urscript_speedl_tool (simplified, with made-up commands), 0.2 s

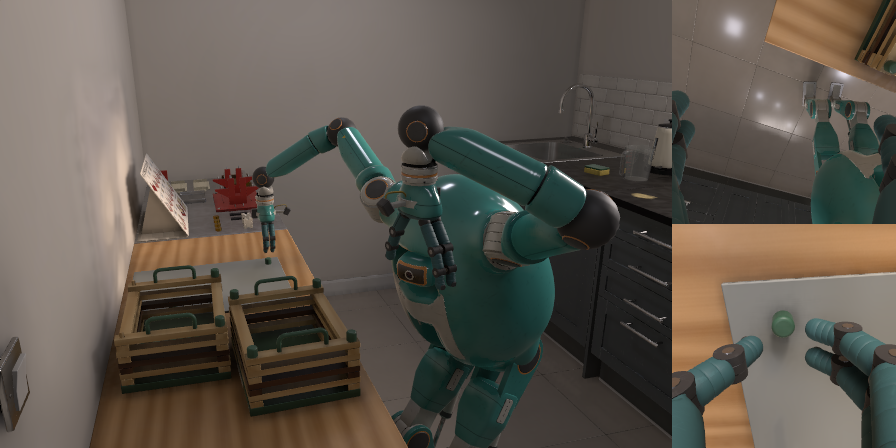R -242 680 1873, 1 100 -3, 24 -4 -97, 30, tips 0 -24 145, 12 23 147, -12 23 146. L 131 382 944, 0 100 0, -52 0 85, 126, tips 0 75 145, 12 -74 147, -12 -74 147. Base. Camera 1552, -1 31 95, 100 2 0

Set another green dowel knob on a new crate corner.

right: speedl(in_tool([0.002, -0.007, 0.003, 0.00, 0.00, 0.00]), a=5)
right: rq_move(195)
right: set_thumb([0.000, 0.000, 0.000])
right: set_index([0.000, 0.000, 0.000])
right: set_middle([0.000, 0.000, 0.000])
left: speedl(in_tool([0.000, 0.000, 0.000, 0.00, 0.00, 0.00]), a=5)
left: rq_move(0)
left: set_thumb([0.000, 0.000, 0.000])
left: set_index([0.000, 0.000, 0.000])
left: set_middle([0.000, 0.000, 0.000])
set_base([0.000, 0.000, 0.00])
